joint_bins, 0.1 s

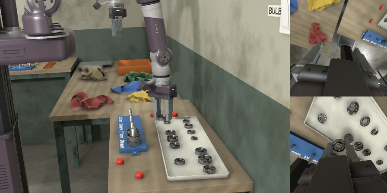R joints -4 55 33 81 1 10 -33, 437 -162 66, 1 0 -100, 58 -81 0, 41. L joints 11 11 16 122 0 30 -11, 361 250 333, 0 0 -100, 0 -100 0, 94. Torso joints 918. Base. Camera 82 -1241 473, 25 93 -28, 96 -27 -4

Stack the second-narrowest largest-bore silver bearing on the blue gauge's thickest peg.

134 116 135 142 127 119 123 78 128 128 128 128 128 128 128 255 128 128 128 128
